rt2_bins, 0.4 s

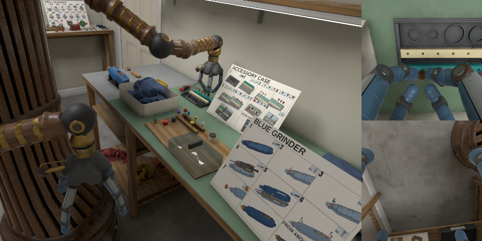R 503 -303 57, 0 0 -100, 0 100 0, 195, tips 0 -110 179, 109 0 179, 0 109 179, -109 0 179. L 628 671 79, 0 0 -100, -99 -15 0, 24, tips 0 21 178, 21 0 178, 0 -22 179, -21 0 179. Base. Camera 903 -734 663, -26 83 -50, 94 34 7

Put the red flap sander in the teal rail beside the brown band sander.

0 128 128 128 128 128 128 0 128 128 128 128 128 128 128 128 128 128 128 128 117 86 161 128 128 128 221 128 129 128 129 128 128 128 128 128 127 128 128 128 128 128
